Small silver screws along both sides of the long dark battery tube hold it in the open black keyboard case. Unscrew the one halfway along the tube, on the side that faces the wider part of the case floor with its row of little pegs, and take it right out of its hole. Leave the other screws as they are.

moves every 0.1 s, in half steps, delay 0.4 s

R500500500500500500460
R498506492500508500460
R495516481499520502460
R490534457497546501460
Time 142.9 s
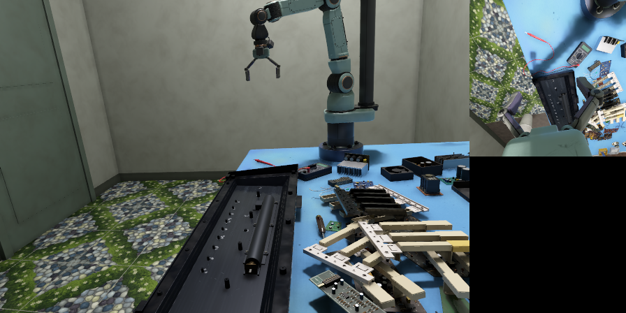C516 R520516526500600500598500479092e584455548

R483554433496572500460
R478574409493598500460
R474590393493616500469
R471598382491628499500
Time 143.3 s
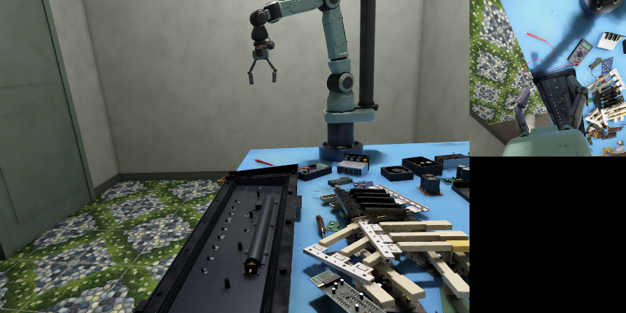C516 R520517525500600500596500473059e583455548

R471602377490634497500
R471602375490636497500
R472602373489638496500
R472604373489638496500
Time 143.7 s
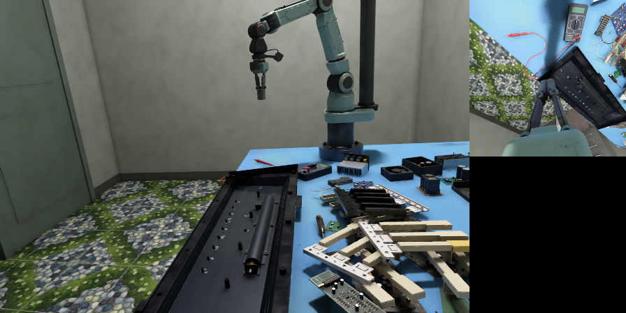C516 R516529510499600497569499428000e575457543

R471604375487638495500
R469604374486636492500
R469604374484636491500
R469604374485634489500
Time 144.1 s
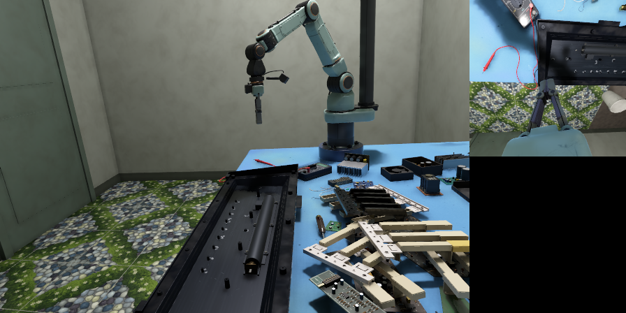C516 R511546490497600494501494400000e561465534

R469604374485632489500
R471600377486624488500
R472596385486614488500
R478580406487596490500
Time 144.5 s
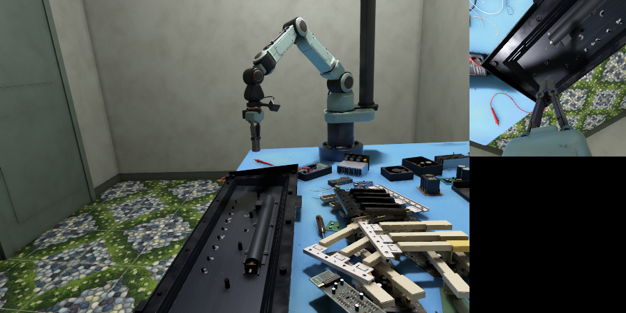C516 R507562470495599489432489428000e549479522

R483562430491572492500
R488538456493546496500
R493520475497524498500
hold
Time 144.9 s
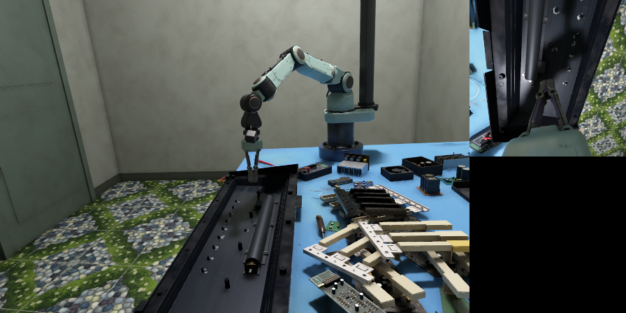C516 R502578450494599486401492487000e543501507

hold
hold
hold
hold
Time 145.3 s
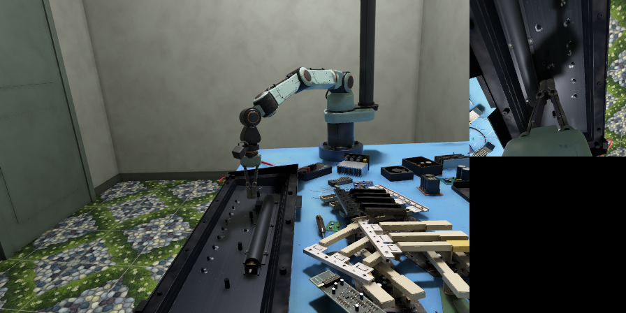C516 R500585443493598484401495514000e546518499

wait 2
R499508495
R499516490
R499530486
R496540486
R498540499
R502532513
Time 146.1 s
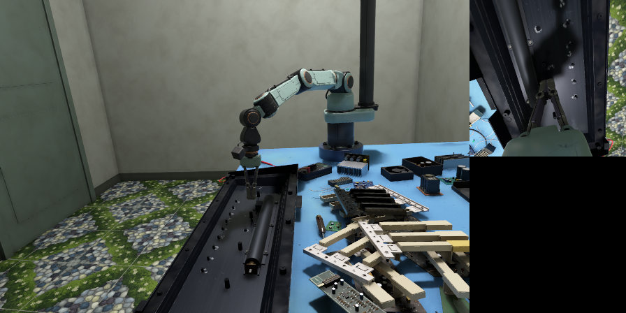C516 R500585442493598484401495514000e546519498

R506518526
R509508533
R510502538
R511500541
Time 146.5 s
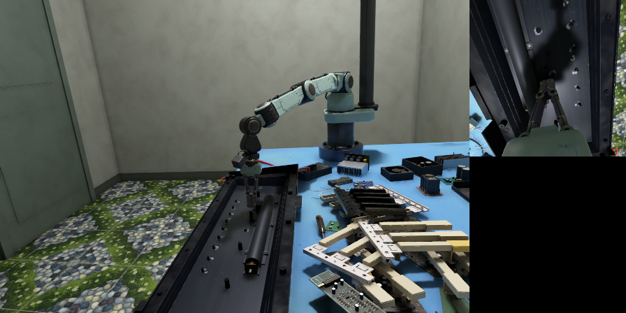C516 R500590440493598484401495514000e548528496

R510500543
R509500540
R508500535
R507500527
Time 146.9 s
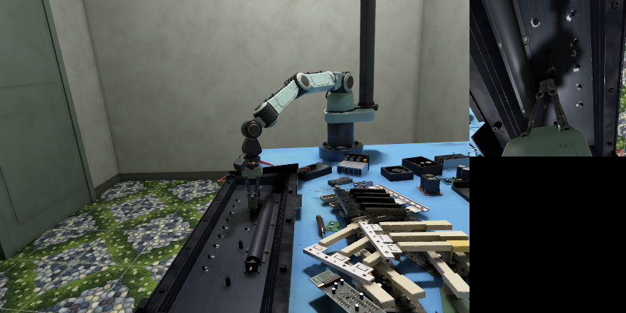C516 R501593445493598484401495515000e543521500

hold
hold
hold
hold
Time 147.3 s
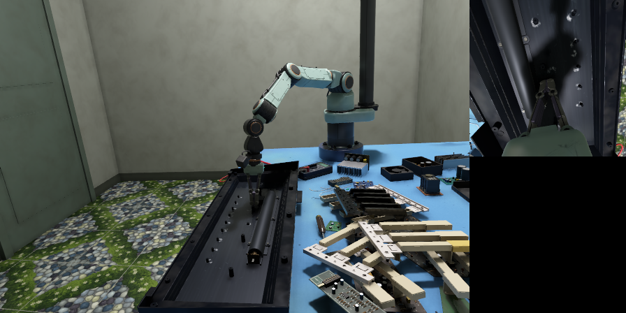C516 R502593451492598484401495514000e539513507

R500490500
R499476497
R500450493
R504428486497500501524
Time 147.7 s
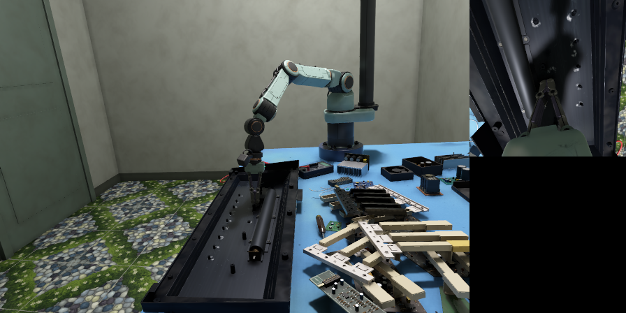C516 R503593453492598484401495514000e538512509

R518414476488500500500
R538414462478498501500
R566432446465498501500e497438545
R588452428451496502500
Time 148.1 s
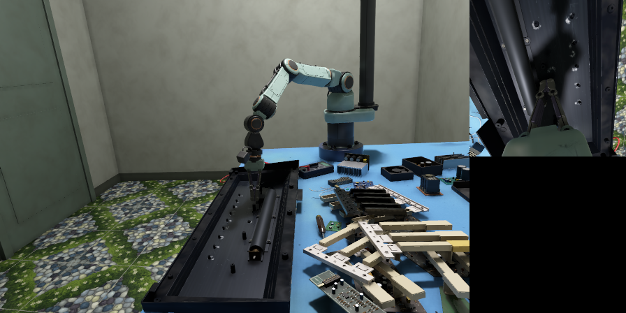C516 R503590453493598484401495514000e538510509

R607472414442496501500
R615486405436496503500
R614502397438498503500
R606516397441498503500
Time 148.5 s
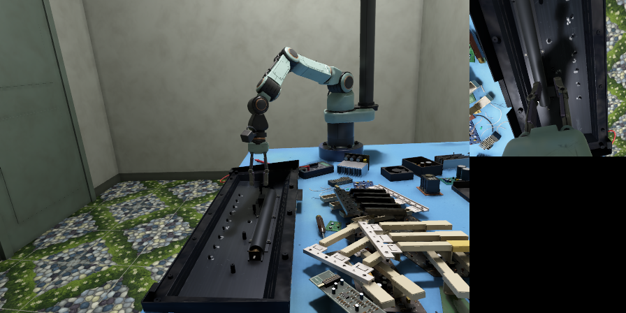C516 R508576447492596474401496514024e539501513

R588530408450500503500
R569540424461500503500
R546544448473500503500
R527540469
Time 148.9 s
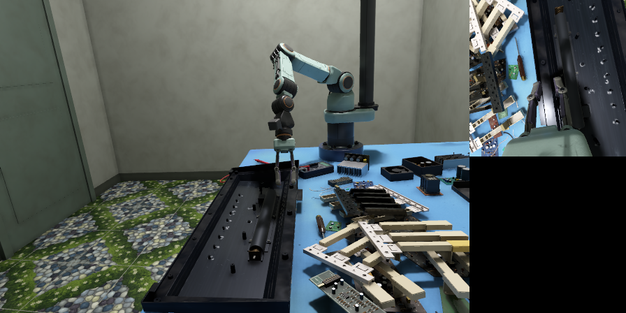C516 R525574433491583445401498513024e537499518

R511528485
R506516494497500501500
hold
R500502500
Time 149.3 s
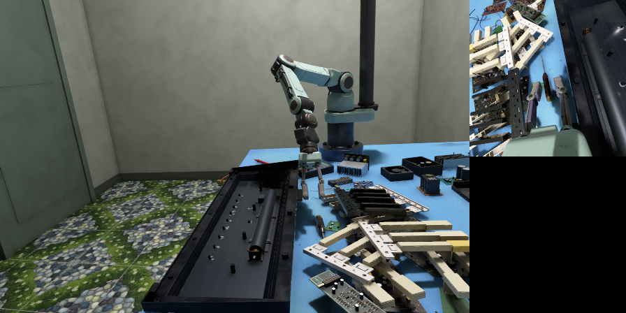C516 R538579420490567426401500513024e536508513

hold
hold
hold
hold
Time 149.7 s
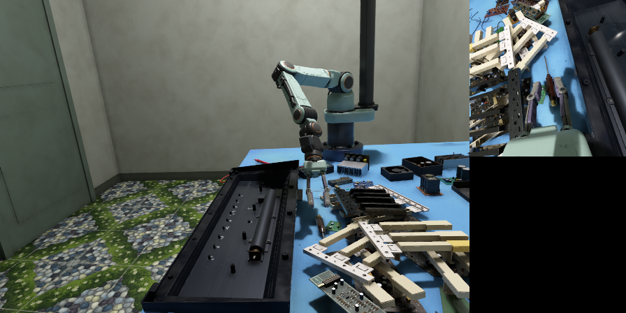C516 R539583418490564424401500513024e536512511

hold
R498516499
R498536499
R498556499
R500562500
R500554500
R500538500
R500520500
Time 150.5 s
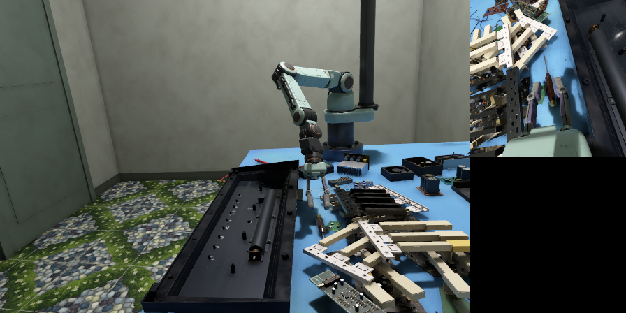C516 R539585418490564424401500513024e536514511

R500510500
hold
R503502499
R503502499500500500476
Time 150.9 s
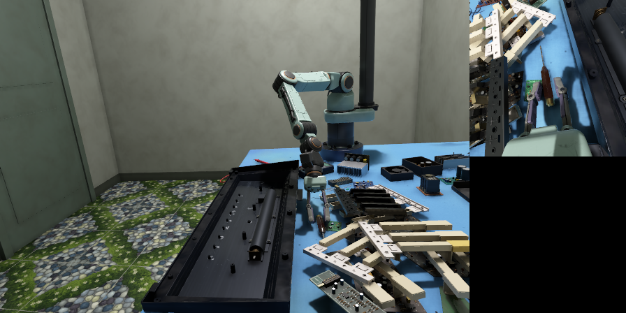C516 R539593418490564424401500513024e536520509

hold
hold
hold
hold
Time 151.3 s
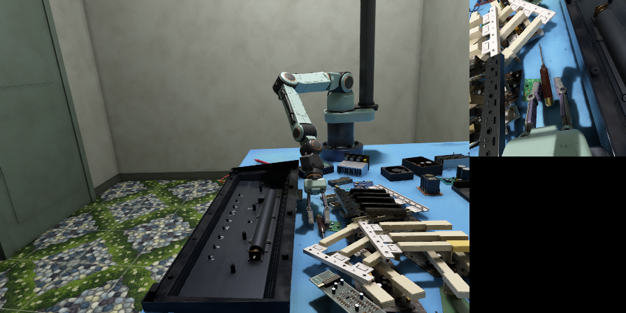C516 R539594418490564424401500513024e536521509

R497502501
hold
hold
R497486501501498503500
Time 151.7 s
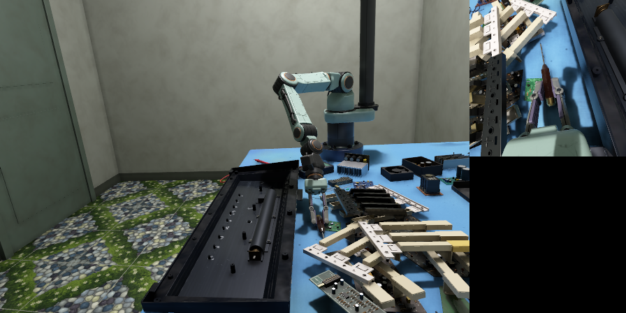C516 R539594417490564424401500513014e536521509

R498466499502494508500
R499436497502484520500
R501416498503472534500
R501414498506456554500
R502424497506444573500
R503440495509434588500
R503454495510428598500
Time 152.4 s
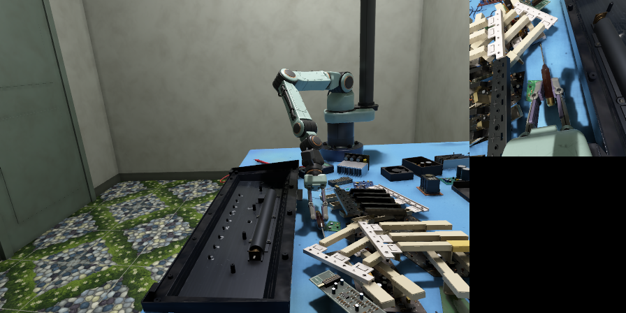C516 R539590417490564424401496510014e537517509

R501460494512426604500
R501464494515424606500
R502468492516424608500
R502470492516426608500
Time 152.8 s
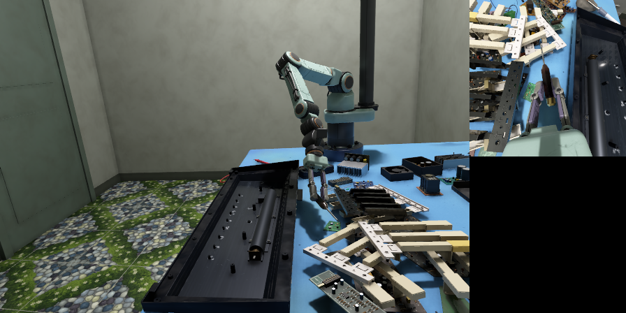C516 R539577417488563423414455477014e542502508

R502478492515428610500
R504484493515430610500
R504492493516430613500
R502498492517434614500
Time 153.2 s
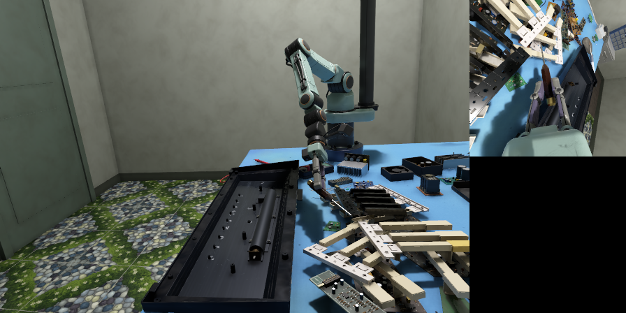C516 R540571416484561422460424449014e548495506

R502502492516436616500e538500474
R502506492518440612500e538506471
R503514495517446602500e533512471
R503520495517456586500e530516471
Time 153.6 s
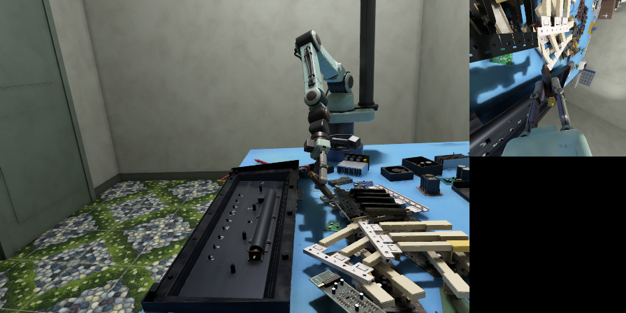C516 R540569415480556420532426441014e555491502

R502524497514468564500
R501522498510480543500
R500520500508488523500
R500516500
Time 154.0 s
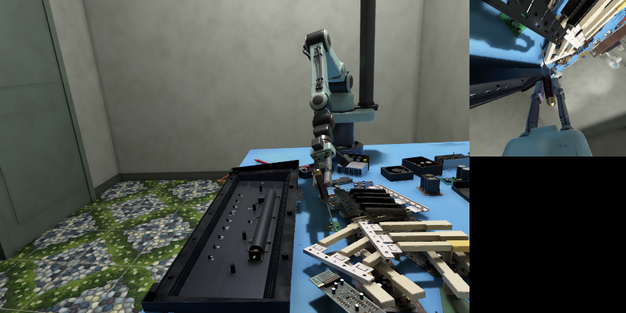C516 R540569414475549417585470456014e562492497

R502512504504498500500
R504512509506500497500
R505510515512500495500
R507514520517500494500
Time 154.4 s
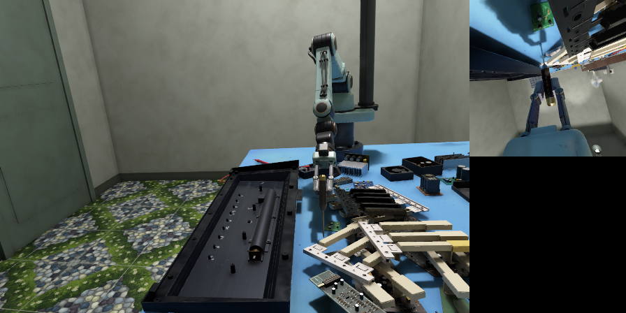C516 R541573413473547416595499469014e565494494

R508516523520500493500
R507518525522500494500
R508518523523500492500
R506518522523500492500
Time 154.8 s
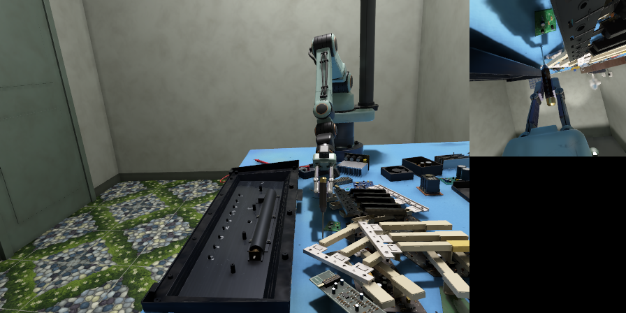C516 R541574414474549417595500470015e565494494

R505518519521500491500
R504516516518502492500
R504514514515502495500
R504512509511500497500
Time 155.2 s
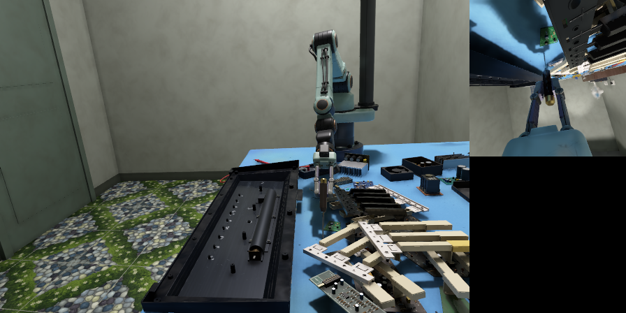C516 R542576418475558422595501470015e565492495

R503508506508500498500
hold
R501492503
R501480505
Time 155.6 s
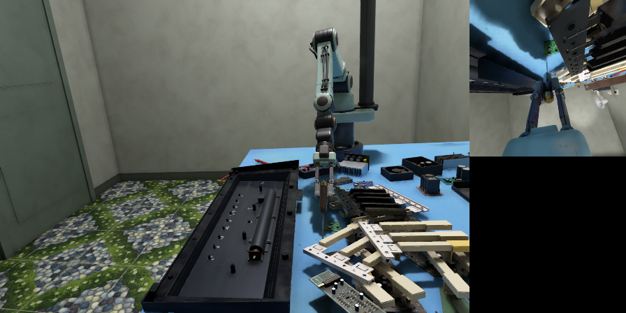C516 R543578420477566429595500470015e566491495

R501478505
hold
hold
hold
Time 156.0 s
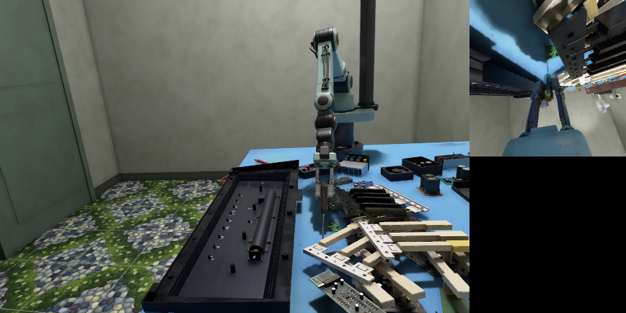C516 R543579421478569431595500470014e566491495

hold
R498486499501508491500
R497470501501520482500
R494444503501538466500
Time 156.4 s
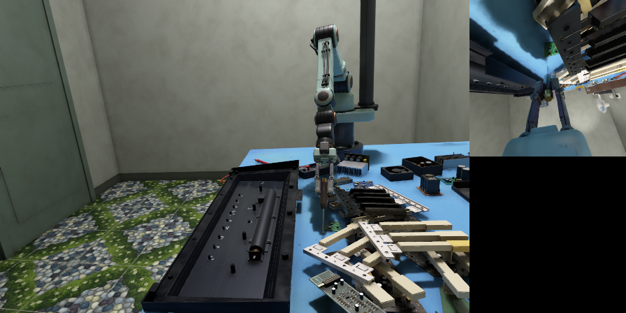C516 R544577422478569431595500470014e567488497

R492422507503556451500
R486404508504576437500
R479398513503590430500
R468408519502600428500
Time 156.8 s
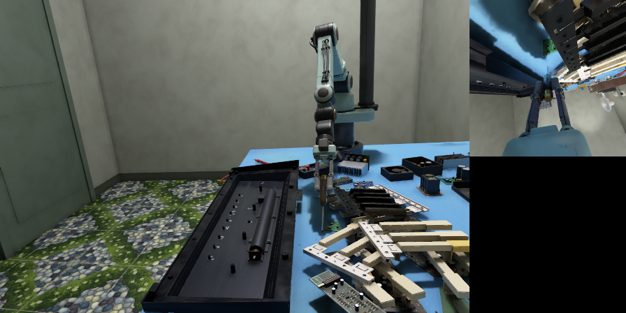C516 R543574422478571433593495464014e567487497

R456428525502606428500
R445452531503610430500
R436470535503612435500
R432484537504616440500
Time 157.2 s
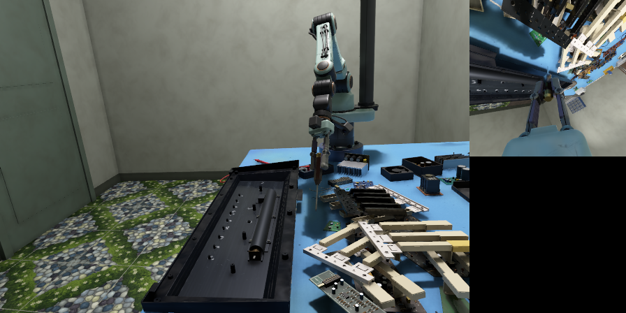C516 R541559424478580444564468430014e567480503

R428492537505618443500
R427504534505620447500
R426514529505620452500
R427528523506622457500
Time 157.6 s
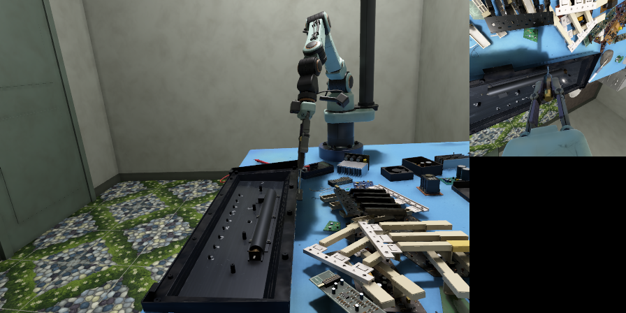C516 R532551428480589458498457410014e564478507

R427538518506624462500
R430548513504626465500
R438550508502624469500e489640443
R450548506501616475500e491636456
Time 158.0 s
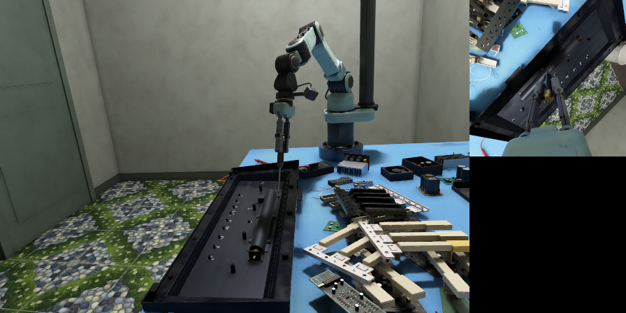C516 R520552434485595473432470433014e558485505

R466542503501604482500e489620475
R480532502500582488500e490576490
R490522501500558493500e494536499
R497512501498534496500
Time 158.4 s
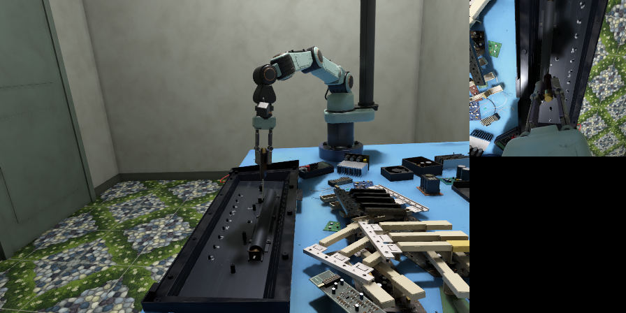C516 R508560436490598485401490495014e554503496

hold
hold
R500500500500502500500
hold
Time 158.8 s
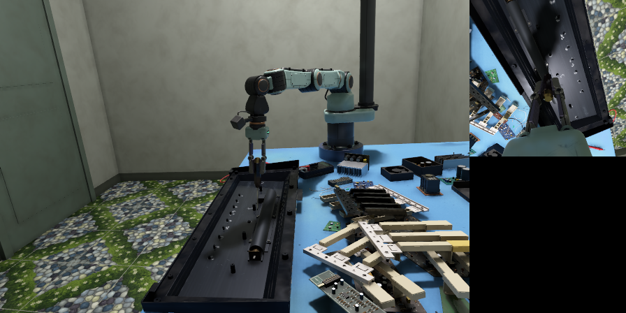C516 R505565436492599489407496538014e553518493

hold
hold
hold
hold
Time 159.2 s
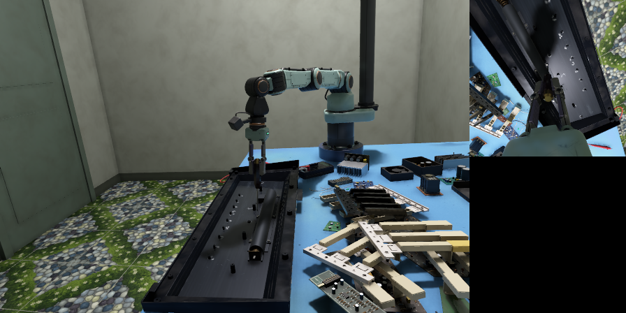C516 R505565436491599489409497542014e553517493

hold
R500504496
R500510493
R500514493
R500514496
R500512500e496498502
R500510500e498490503
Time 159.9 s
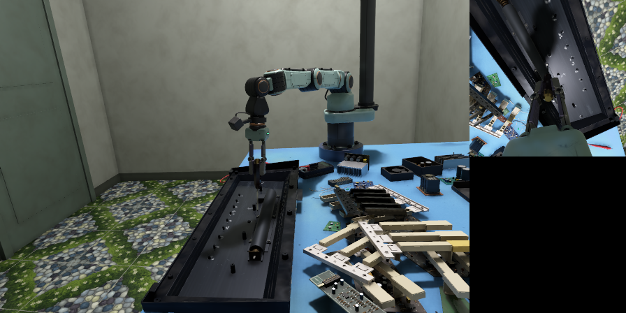C516 R505565436491599489409497542014e553518493

Re498488503
hold
hold
hold
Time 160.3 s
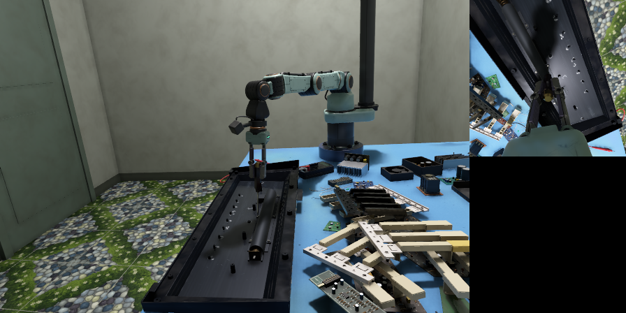C516 R505568435492599489409497542014e552521493

hold
hold
R500502500
R500498500
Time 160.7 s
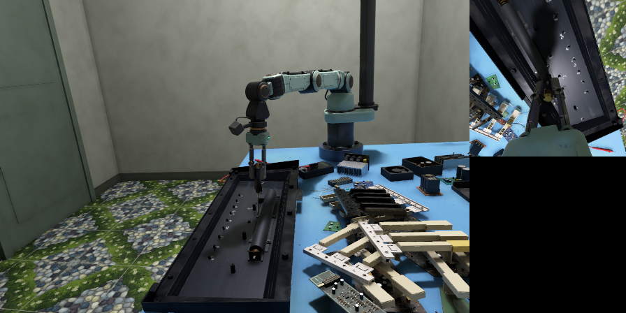C516 R505568435491599489409497542014e552519493

hold
hold
R500502500
R500506500
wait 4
R503506499506452506500e500502500
R503506499510402510500e500500500
R503506499513362514500e501502498
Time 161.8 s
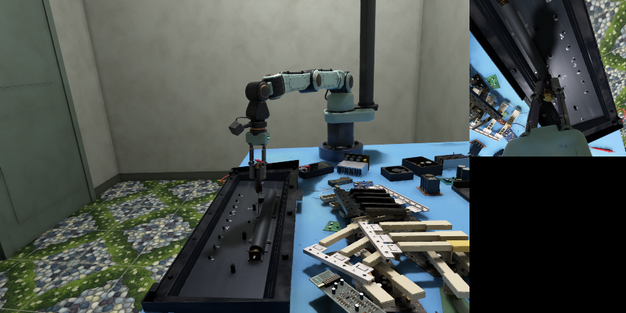C516 R505568435491599489409497542014e552519493

R503506499513346517500e501500498
R502506501513342517500e502488501
R503506502513340517500e499476506
R503506502513340517500e494470510
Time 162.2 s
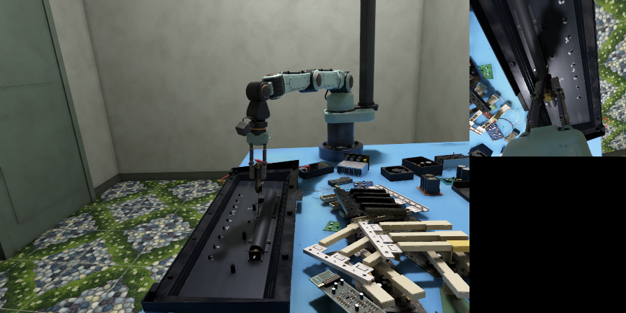C516 R506568435491599489401493513014e552519493

R503504502513340517500
R502504504513340517500
R501504503515340518500
R501504503515340518500
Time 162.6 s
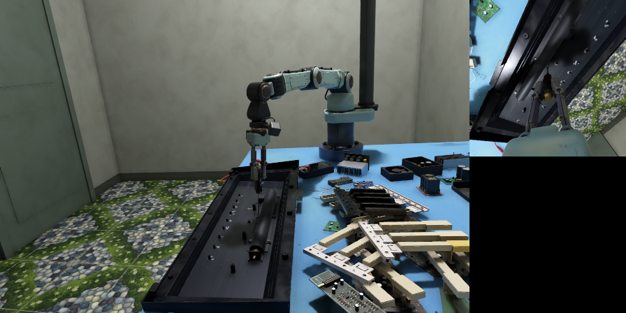C516 R506568435491599489428486433014e552517494

R501504503515340518500
R500504504515340518500
R498504503515340518500
R498504503515340518500
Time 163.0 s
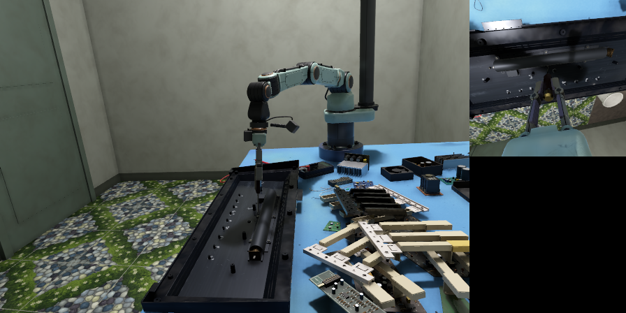C516 R506568436492599489508489401014e551513495

R498504503515340518500e492524502
R497504501515340518500e497508501
R497504501515340518500e501498498
R497502501515340518500e501498498
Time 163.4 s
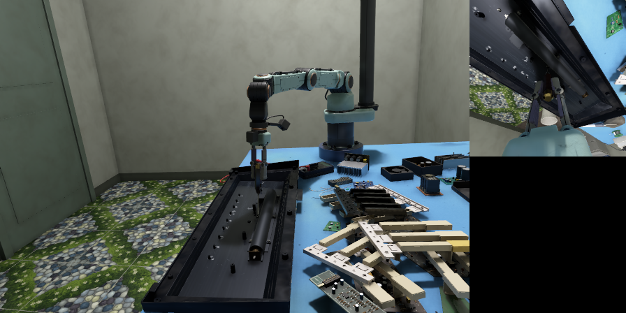C516 R506568436492599489588502453014e549519496

R498502499515340518500e501500498
R498502499515340518500e501504498
R498502499515340518500e502504497
R499502497513340517500e502502497
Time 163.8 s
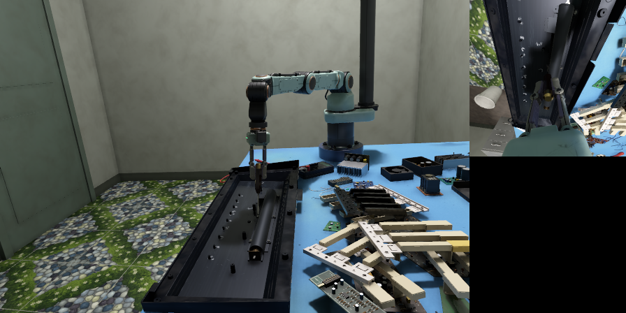C516 R506568436492599489595511529014e548519496

R499502497513340517500e504502498
R499502497513340517500e504504498
R500504496513348517500e502506497
R501504498509388512500
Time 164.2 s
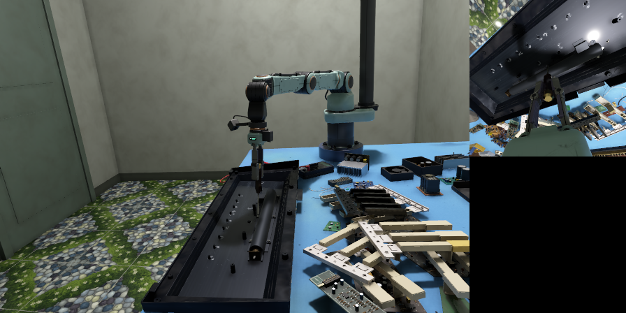C516 R505568436492599489525513596014e549520496

hold
hold
hold
R500504500500498500500
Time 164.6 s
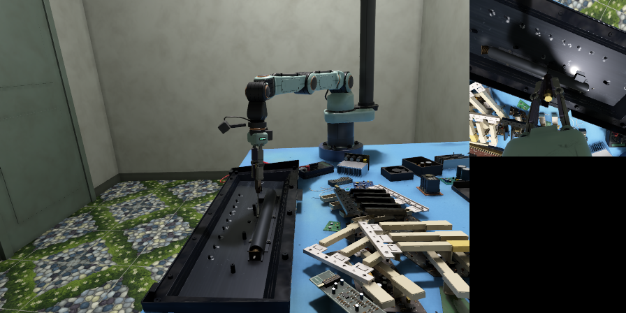C516 R505568436491599489452505588014e549520496

hold
R500500500
R500496500
R499492502498526496500
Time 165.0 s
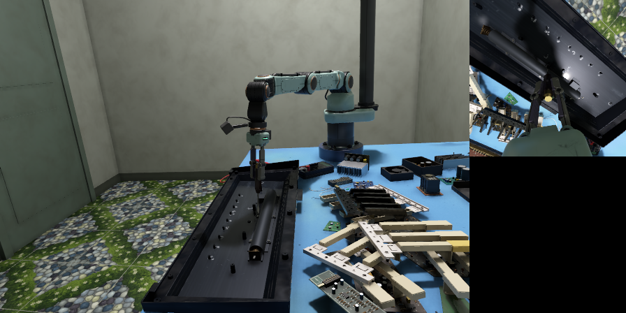C516 R505568436491599489437503577014e549520496

R499492502493570492500e500500500
R499496502491612488500e500494500
R499498502488638484500e500492500
R501500503488648484500e499490502
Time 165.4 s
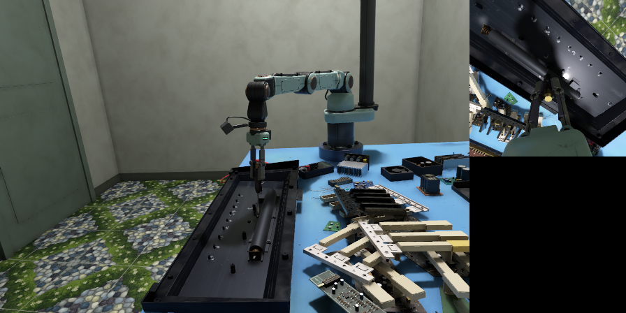C516 R505568436491599489437503577014e549520496

R501500503487654483500e496496502
R501500503487658483500e495500504
R501500503487660483500e498494503
R503500502487660483500e504478500
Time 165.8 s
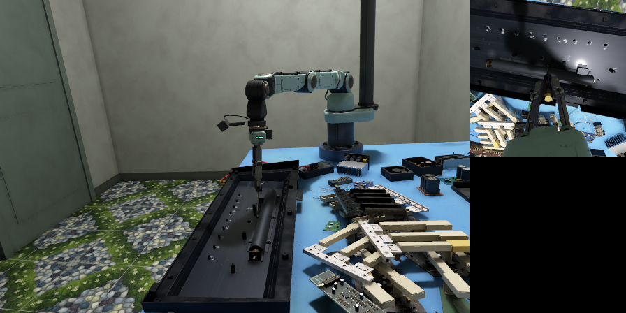C516 R505567436492599489491510599014e549519496

R503500502487660483500e511464497
R504500500487660483500e514462496
R503498499487658483500e514470496
R503500499487658483500
